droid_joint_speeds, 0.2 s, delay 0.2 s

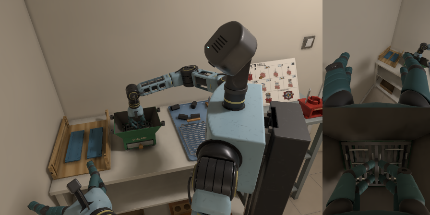R joints 78 47 -89 78 -102 81 3, 555 -301 122, 4 -8 -100, -87 -50 0, 4, tips 19 -9 130, 19 11 130, -19 11 130, -19 -9 130. L joints -1 41 68 132 -80 89 -98, 368 393 490, 88 -43 -21, -43 -90 6, 112, tips 19 66 131, 19 -66 131, -19 -66 131, -19 66 131. Torso joints 803. Base. Camera 52 622 897, 30 -79 -54, -95 -32 -6

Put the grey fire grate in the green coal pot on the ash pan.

[0.00, 0.00, 0.00, 0.01, 0.00, 0.00, 0.00, 0.88, 0.000, -0.009, 0.001, 0.000, 0.010, 0.001, 0.000, 0.010, 0.002, 0.000, -0.009, 0.001, 0.00, 0.00, 0.00, 0.00, 0.00, 0.00, 0.00, 0.00, 0.000, 0.000, 0.000, 0.000, 0.000, 0.000, 0.000, 0.000, 0.000, 0.000, 0.000, 0.000, 0.000, 0.000, 0.000, 0.00]
